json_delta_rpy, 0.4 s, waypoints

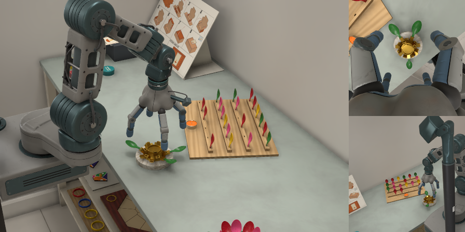R 389 -62 124, 2 9 -100, -98 20 0, 149, tips 0 -84 158, 84 0 158, 0 84 158, -84 0 158. Base. Camera -285 -1374 1085, 42 74 -53, 88 -48 1

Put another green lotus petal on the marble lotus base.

{"arm": {"position": {"x": 94.3, "y": -34.0, "z": 20.5}, "rotation": {"roll": -1.2, "pitch": 0.8, "yaw": -36.1}, "grip": 0.74, "thumb": {"thumb_x": 0.0, "thumb_y": 17.4, "thumb_z": 0.0}, "index": {"index_x": -17.6, "index_y": 0.0, "index_z": -0.1}, "middle": {"middle_x": 0.0, "middle_y": -16.9, "middle_z": -0.1}, "ring": {"ring_x": 18.2, "ring_y": 0.0, "ring_z": 0.0}}, "base": {"forward": -0.1, "left": 0.0, "turn_left": 0.0}}
